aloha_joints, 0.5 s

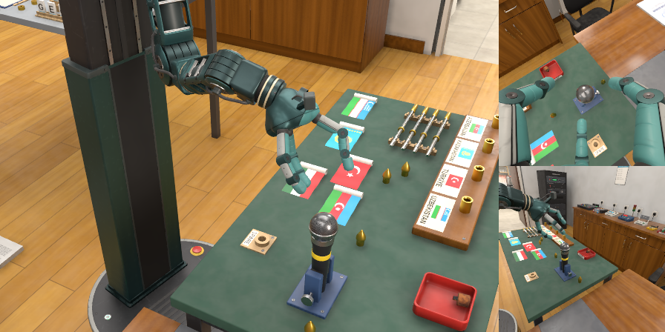R joints 21 9 108 46 -58 105, 589 -110 265, 65 -14 -74, -63 -65 -43, 95, tips 0 -56 152, 48 28 152, -48 28 152. Torso joints 818. Camera 1041 -802 870, -54 61 -58, 75 66 -1
[0.372, 0.154, 1.882, 0.803, -1.021, 1.836, 0.64, 0.000, -0.056, 0.152, 0.048, 0.028, 0.152, -0.048, 0.028, 0.152, 0.818]

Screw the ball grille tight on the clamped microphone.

done
